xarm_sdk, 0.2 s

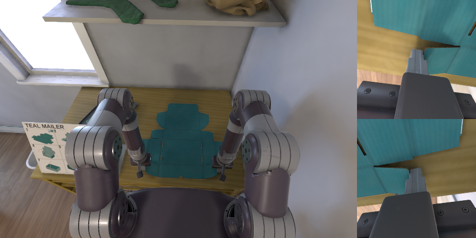R 327 -196 29, 0 0 -100, 0 -100 0, 0. L 324 199 28, -2 0 -100, 1 -100 0, 0. Base. Head 2 54. Camera 17 3 891, 59 2 -81, 4 -100 0
right.set_servo_cartesian([326.8, -196.4, 28.9, 179.7, 0.2, 0.1])
right.set_gripper_position(0)
left.set_servo_cartesian([323.9, 199.3, 28.4, -179.8, 1.1, 0.5])
left.set_gripper_position(0)
base.move(0.0, 0.0, 0.0)
head.move(2.3, 53.6)

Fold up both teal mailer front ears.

right.set_servo_cartesian([325.6, -176.5, 54.3, 179.9, 0.0, 0.2])
right.set_gripper_position(1)
left.set_servo_cartesian([323.1, 178.3, 54.8, -179.8, -0.3, 0.5])
base.move(0.0, -0.1, 0.0)
